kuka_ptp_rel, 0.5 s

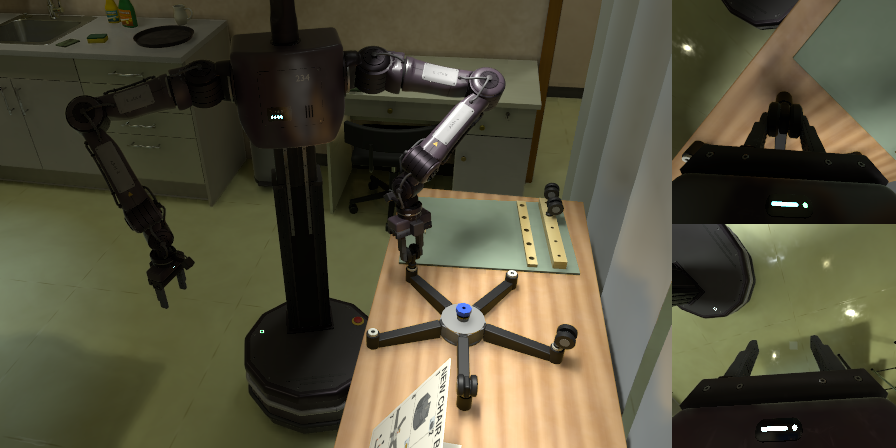R joints 68 79 -119 108 -42 -18 -128, 286 -381 2, 0 0 -100, 86 -50 0, 75. L joints 61 76 -96 126 -61 -32 154, 326 289 92, 14 5 -99, -36 93 0, 41. Torso joints 828. Base. Camera 1616 -29 1127, -81 7 -58, 12 99 -4

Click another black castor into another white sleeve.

R: PTP_REL {A1 0.09, A2 -0.31, A3 0.10, A4 -0.19, A5 -0.32, A6 0.10, A7 0.25}
L: PTP_REL {A1 -1.83, A2 -1.27, A3 -0.86, A4 -2.56, A5 3.17, A6 -0.77, A7 -2.31}
L: GRIP(31.0)
